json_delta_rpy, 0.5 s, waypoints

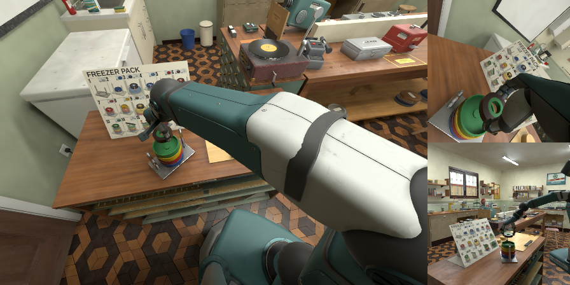R 192 527 1007, 1 0 -100, 26 97 0, 61, tips 15 9 124, 21 85 126, 4 85 126. Base. Head 30 56. Camera 2 209 1421, 49 28 -83, 49 -87 0

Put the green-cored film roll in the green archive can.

{"arm": {"position": {"x": -5.7, "y": 2.6, "z": 0.0}, "rotation": {"roll": 0.2, "pitch": 0.2, "yaw": 0.2}, "grip": 0.48, "thumb": {"thumb_x": 0.2, "thumb_y": 9.7, "thumb_z": -0.3}, "index": {"index_x": -0.2, "index_y": -6.0, "index_z": -0.1}, "middle": {"middle_x": 0.2, "middle_y": -4.2, "middle_z": -0.8}}, "base": {"forward": 0.0, "left": 0.1, "turn_left": 0.0}}
